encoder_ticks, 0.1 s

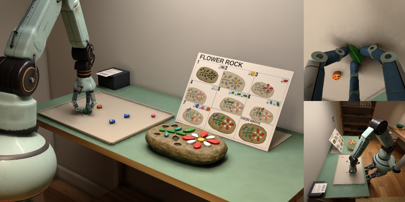R joints -21 32 114 -7 27 -67, 395 164 23, 0 0 -100, -7 100 0, 27, tips 0 -20 148, 19 11 148, -19 11 147. Torso joints 260. Base. Camera -817 -1281 753, 70 62 -35, 66 -75 0
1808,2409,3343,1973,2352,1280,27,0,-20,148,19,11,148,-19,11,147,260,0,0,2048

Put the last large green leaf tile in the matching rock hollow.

1808,2409,3343,1973,2352,1280,11,0,-16,146,13,8,145,-14,9,145,260,0,0,2048
